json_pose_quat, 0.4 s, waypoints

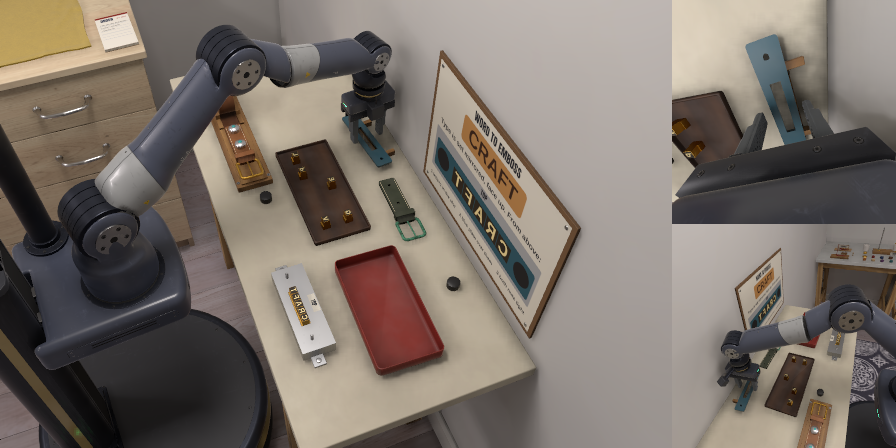R 666 123 38, 0 0 -100, 100 2 0, 54. Base. Camera 116 -862 1117, 27 56 -78, 90 -44 0
{"arm": {"position": [0.666, 0.123, 0.038], "rotation": [0.000, 0.701, 0.713, 0.000], "gripper": 0.054}, "base": [0.000, 0.000, 0.000]}

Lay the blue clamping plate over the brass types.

{"arm": {"position": [0.666, 0.124, 0.027], "rotation": [0.001, 0.701, 0.713, 0.001]}}
